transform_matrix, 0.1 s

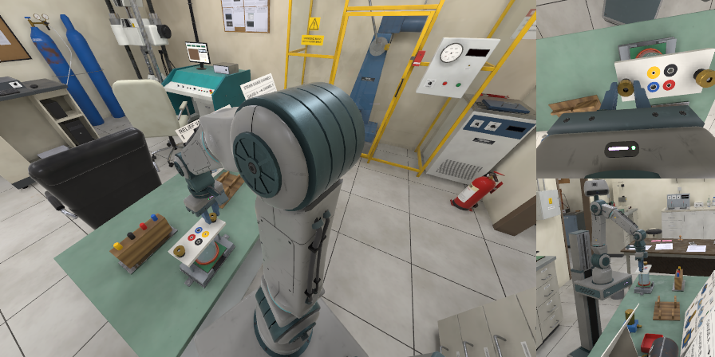R 396 40 1038, 0 0 -100, -37 93 0, 28. Base. Camera -8 101 1528, 61 -44 -66, -59 -81 0
matrix: -0.928 -0.372 -0.001 0.396 -0.372 0.928 -0.005 0.040 0.003 -0.004 -1.000 1.038; gripper: 0.028
base: 0.000 0.000 0.000

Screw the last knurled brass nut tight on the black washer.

matrix: -0.928 -0.372 -0.002 0.396 -0.372 0.928 -0.005 0.040 0.003 -0.004 -1.000 1.038; gripper: 0.043
